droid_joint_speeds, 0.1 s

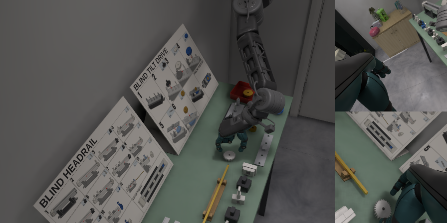R joints 60 34 -80 55 36 -82 111, 641 -405 868, 0 0 -100, 18 -98 0, 33, tips 15 13 124, 15 80 125, 7 44 74, -10 40 66. L joints 81 17 -84 113 46 -98 91, 457 -51 1116, 0 0 -100, -100 0 0, 96, tips 15 12 123, 21 -106 124, 4 -106 125, -13 -107 122. Torso joints 452. Camera 1472 -329 1796, -70 -24 -67, -25 96 -8

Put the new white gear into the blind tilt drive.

[-0.11, -0.15, 0.00, -0.27, -0.06, 0.18, 0.01, 0.65, 0.000, 0.000, 0.000, 0.000, 0.000, 0.000, 0.000, 0.000, 0.000, 0.000, 0.000, 0.000, 0.00, 0.01, 0.00, 0.02, 0.00, -0.01, 0.00, 0.00, 0.000, 0.000, 0.000, 0.000, 0.000, 0.000, 0.000, 0.000, 0.000, 0.000, 0.000, 0.000, -0.001]
